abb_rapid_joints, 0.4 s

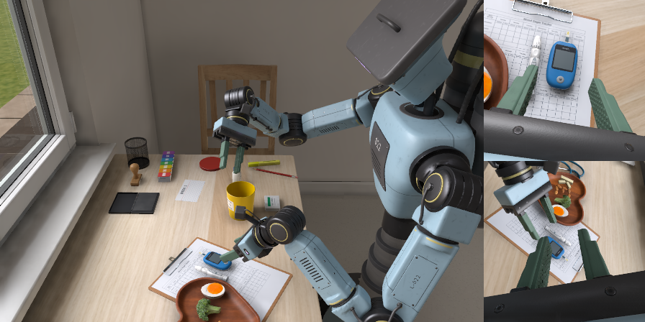R joints 57 20 -35 98 -97 81 -61, 486 2 258, 10 82 -57, 84 23 49, 32. L joints 18 19 -21 122 -154 84 5, 478 125 78, 61 -35 -71, -50 -87 0, 60. Torso joints 204. Camera 436 931 836, 2 -86 -52, -100 -2 0
T_ROB_R: MoveAbsJ [57.2,20.1,-35.2,98.1,-96.5,80.6,-61.5], vmax, fine, tool0;
T_ROB_R: g_MoveTo 31.9;
T_ROB_L: MoveAbsJ [18.3,19.0,-21.3,121.9,-153.5,84.1,5.4], vmax, fine, tool0;
T_ROB_L: g_MoveTo 59.8;
Set_torso [203.8];

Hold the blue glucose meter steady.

T_ROB_R: MoveAbsJ [57.3,19.8,-35.6,97.4,-96.7,80.4,-62.5], vmax, fine, tool0;
T_ROB_L: MoveAbsJ [18.3,18.7,-21.9,121.2,-154.1,83.8,5.5], vmax, fine, tool0;
